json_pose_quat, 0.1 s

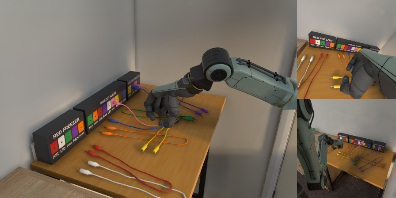R 440 185 98, 17 23 -96, 92 -38 7, 9, tips 22 36 128, 23 77 131, 8 52 89, -13 48 80. Camera 131 798 494, 44 -80 -41, -88 -48 0
{"arm": {"position": [0.440, 0.185, 0.098], "rotation": [0.047, -0.818, -0.557, -0.135], "gripper": 0.009, "thumb": [0.022, 0.036, 0.128], "index": [0.023, 0.077, 0.131], "middle": [0.008, 0.052, 0.089], "ring": [-0.013, 0.048, 0.080]}}

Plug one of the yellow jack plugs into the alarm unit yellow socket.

{"arm": {"position": [0.440, 0.185, 0.075], "thumb": [0.022, 0.036, 0.129], "index": [0.024, 0.076, 0.130], "middle": [0.008, 0.053, 0.089], "ring": [-0.013, 0.048, 0.079]}}
